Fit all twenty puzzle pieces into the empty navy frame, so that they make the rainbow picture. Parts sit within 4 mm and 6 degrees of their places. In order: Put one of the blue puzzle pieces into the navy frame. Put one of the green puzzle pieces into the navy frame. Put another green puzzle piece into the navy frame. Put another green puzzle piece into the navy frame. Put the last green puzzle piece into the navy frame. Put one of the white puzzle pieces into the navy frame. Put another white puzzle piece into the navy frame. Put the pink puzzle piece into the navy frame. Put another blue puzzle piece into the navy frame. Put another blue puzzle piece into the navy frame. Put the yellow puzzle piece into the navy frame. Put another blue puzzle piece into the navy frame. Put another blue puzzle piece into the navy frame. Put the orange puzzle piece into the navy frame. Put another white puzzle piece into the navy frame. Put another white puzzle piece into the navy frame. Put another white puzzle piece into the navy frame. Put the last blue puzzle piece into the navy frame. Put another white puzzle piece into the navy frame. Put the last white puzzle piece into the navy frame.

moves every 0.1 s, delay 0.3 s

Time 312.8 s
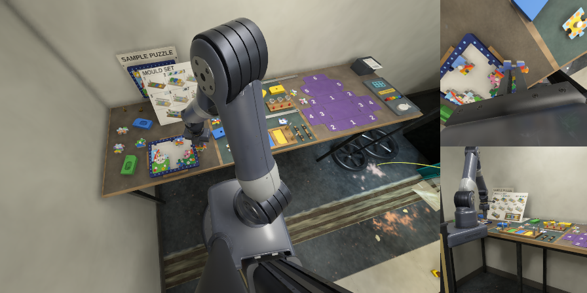C562 R475667338500600500598500478010e506536299

R477508505501530501500
R481509504500526501500
R485508503500520500500
R491506501501513500500
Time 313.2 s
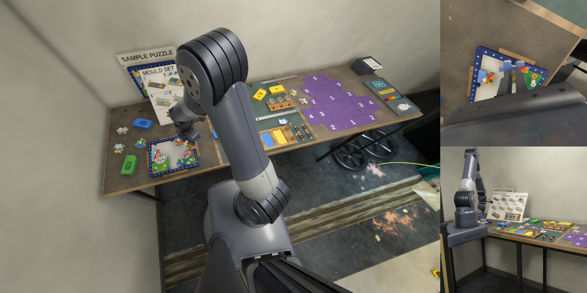C562 R463668341501600500576500435010e499540301

R497503500501506501500
R500501500
hold
hold
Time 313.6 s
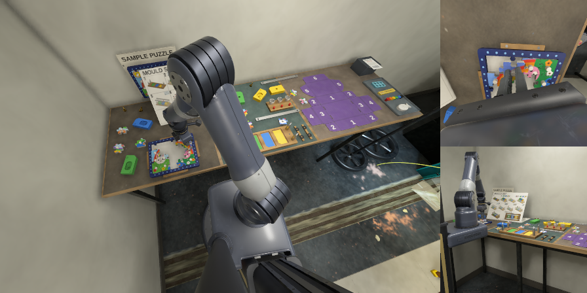C562 R458671343500600500556500417010e495544303

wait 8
R502502499
R502504499
R502507499
R501510500500501500500
